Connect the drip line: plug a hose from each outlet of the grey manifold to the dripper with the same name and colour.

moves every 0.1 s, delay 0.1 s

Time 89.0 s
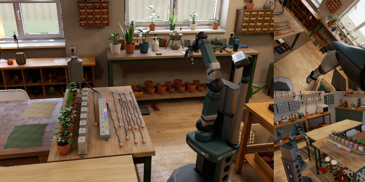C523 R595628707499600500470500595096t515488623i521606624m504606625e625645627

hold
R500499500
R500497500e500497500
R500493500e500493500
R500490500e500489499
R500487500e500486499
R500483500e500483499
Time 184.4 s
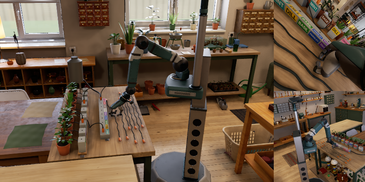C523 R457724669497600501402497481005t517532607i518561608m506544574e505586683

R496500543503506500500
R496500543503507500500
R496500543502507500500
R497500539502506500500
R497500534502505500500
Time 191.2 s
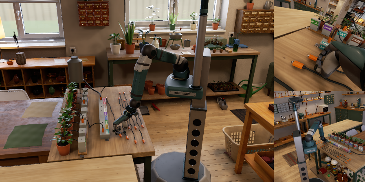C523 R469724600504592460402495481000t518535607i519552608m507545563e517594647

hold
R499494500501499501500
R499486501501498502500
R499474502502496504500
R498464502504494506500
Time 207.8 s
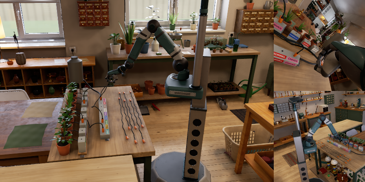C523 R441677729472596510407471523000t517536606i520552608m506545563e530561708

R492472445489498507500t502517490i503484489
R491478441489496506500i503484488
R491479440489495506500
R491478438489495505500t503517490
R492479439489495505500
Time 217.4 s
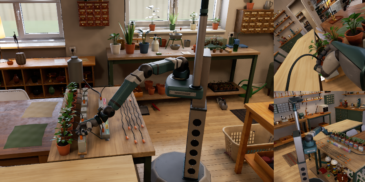C523 R416696556480532407405518527000t518536606i519552608m506545562e511626642

hold
R501505500t501512495i502490493m500500501
R500496501t500506497i501497496m500500502
R501494505t500496500i499510499m500499507
R503492511500501500500t500489501i498517499m500497509
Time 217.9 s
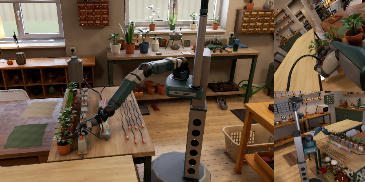C523 R416695556480533408406519527000t517536606i519553608m506545564e511624642

R506489518t500488502i498517500m500498506
R507487520500502500500t499491502i498510500m500500506
R505479512501501500500t499496500
R503468505503499500500t500499499
R508457504507497502500
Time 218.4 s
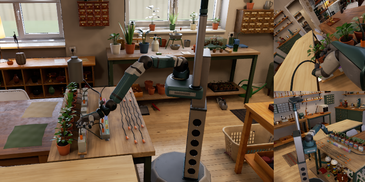C523 R418687564478534408406518529018t517524607i517570607m506543574e511612645

R517454508512494503500
R531463514519491504500
R542477519523488504500
R551487522524486504500
R555493523523485504500i500500501
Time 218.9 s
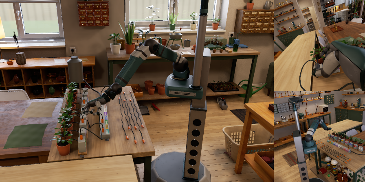C523 R435670573489561422401503516018t517524606i517570607m506543574e522581652

R557497524520485504500
R558499525518486503500
R557504525516487502500
R556511524514488501500
R552523522511489501500
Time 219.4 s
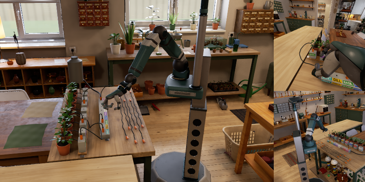C523 R462671586499581441400495495018t517524606i517570608m506543574e534566658

R545534519509491501500
R532546513507492501500
R521555507506494501500
R511557503505495500500
R505553501504496500500
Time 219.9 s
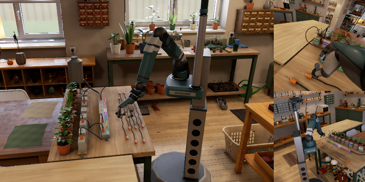C523 R479693595505588453402495480018t517524606i517570608m506543574e534568655

R502546500504497501500
R501540500503497501500
R501533501502498500500
R501528501502498500500
R500521501
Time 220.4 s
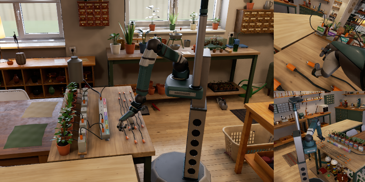C523 R480716595507591459404495474018t517524606i517570608m506543574e523587645

R500515501501499500500
R500507500
hold
R500500501
R500500501
hold
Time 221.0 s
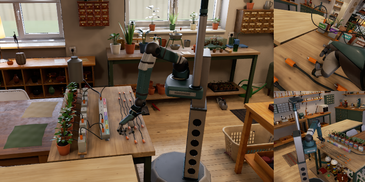C523 R481720595507591460404496473018t517524606i517570608m506543574e522590644

hold
R500508500t501505500i501495500
R500514500
R500513500t500504500i500495500
R500507499t500502500i500495500
Ri501495500
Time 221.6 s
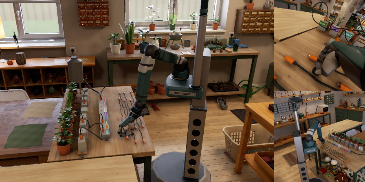C523 R481725595507591460404496473011t518528606i517565608m506543574e521594642

Rt500497500i501494500
Ri501494500
R500501501t499496500i500495499
Ri500494500
Ri500495500
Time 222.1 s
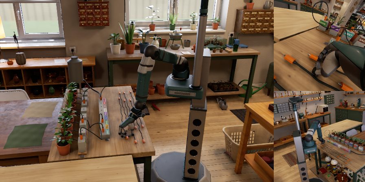C523 R481725595507591460404496473008t518527606i518557608m506543574e521595642

Ri500495500
Rt500502500i501498498m500500499
Rt500508499i501494496m500500498
Rt501514496i503489492m500500497
Rt501516493i503487491m500500497
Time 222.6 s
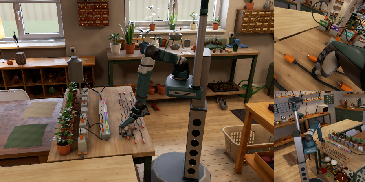C523 R481725595507591460404496473003t518529605i519551606m506543573e521595642

Rt501512495i502490494m500500497
Rt500507498i501492497m500500497
Rt500505498m500500497
Rt501507496i502491495m500500497
Rt501510495i501488493m500500497
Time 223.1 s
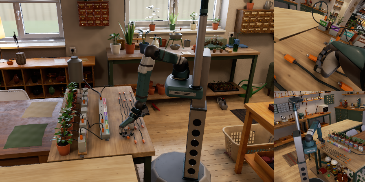C523 R481725595507591460404496473000t518534607i521550608m507543568e521594642

Rt501512493i502487491m500500497
Rt501513492i503486490m500500497
R500500500501499501500t502516490i504484487m500501498
R499493500501498502500t502517490i504483487m500501498
R498484500502497504500m500501499
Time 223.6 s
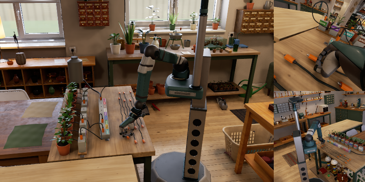C523 R481725595507592460404495473000t518534607i519550608m507543564e521594642

R498472500503494506500t502515491i504485489m500501499
R498462501504492508500t502511494i503488492m500501499
R497452501505491510500t501508496i502491494
R496444501506489512500
R495439501507488514500t501509495i502490493
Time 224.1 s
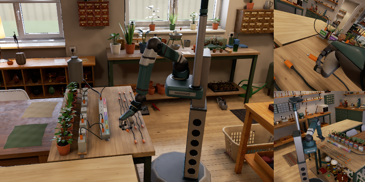C523 R479709596500594466409486462000t518534607i519550608m507545562e526582647

R494439502508488514500t501510494i502489492
R491439503509487516500t502512493i503488491
R487441505510487518500t502513492i503486490
R482444507511487520500t502515491i503485488
R478449509513487522500t501511494i503488492
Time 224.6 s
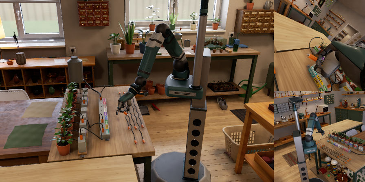C523 R474677598478595478427470439000t518534607i519550608m507545562e539562661

R476454510514488523500t501509495i502490493
R474460510515489523500t501508496i502491494
R472473511515490523500t501510494i502489492
R470489512516491523500t502512493i503488491
R467508513517492523500t502513492i503486490
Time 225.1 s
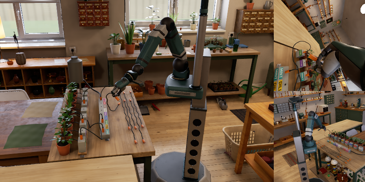C523 R460654603444583493457464417000t518534607i520550608m507545562e546555670

R466523514517493523500t502514492i503486489
R467536515517494522500t502516491i504484488
R470545514517495522500t502517489i504483486
R477551510515495519500i504483487
R486552506512496515500
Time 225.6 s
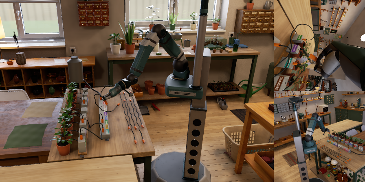C523 R442666610416554506480479404000t518534607i519549608m507545562e530567663

R494550504509497511500
R498546503507497509500t502516491i504485488
R499540502506498507500t502512494i503488492
R499535501505498506500t501508496i502491494
R500529500504498505500
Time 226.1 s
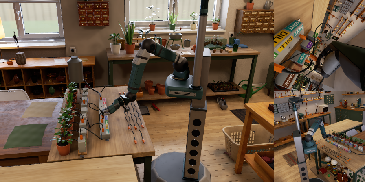C523 R437690612406534508488492401000t518534607i519549608m507545562e515588654

R500524500504499504500
R500518500503499503500
R500513500
R501507500501500501500
hold
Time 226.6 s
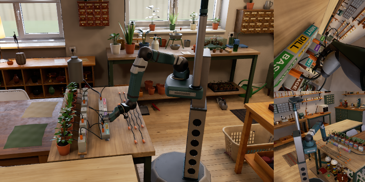C523 R437702613404527508491497400000t518534607i519549608m507545562e511600651

R500500500500500500500
hold
hold
R499501499
R499503498499500501500
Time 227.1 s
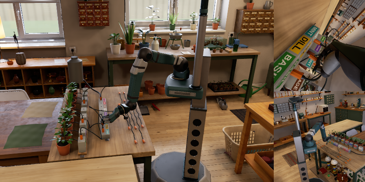C523 R437703612404527508491498400000t518534607i519550608m507545562e510601651

R499504498
R500503499
R500502499
R500503500
R500504500
